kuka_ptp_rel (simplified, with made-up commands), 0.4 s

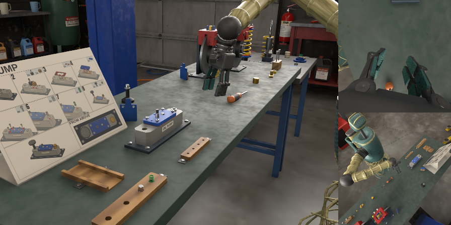R joints 128 39 58 125 101 65 18, 617 -88 93, 17 4 -98, 85 -50 13, 55. Torso joints 468. Camera 326 1094 453, 35 -87 -36, -93 -38 0

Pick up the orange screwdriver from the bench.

PTP_REL {A1 1.00, A2 1.57, A3 -3.28, A4 -0.23, A5 4.05, A6 10.79, A7 -12.29}
